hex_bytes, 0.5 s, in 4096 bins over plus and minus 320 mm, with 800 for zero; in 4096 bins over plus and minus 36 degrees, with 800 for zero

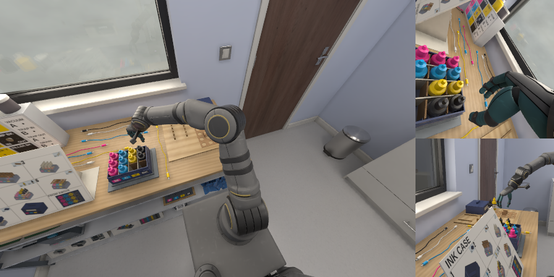R -335 520 425, -3 100 6, -88 -6 48, 38, tips 13 13 105, 20 64 106, 5 65 105. Base. Camera 711, 0 78 63, 100 0 0

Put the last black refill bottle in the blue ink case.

5137388057C67EAA50866800800800800800800800800800800800800
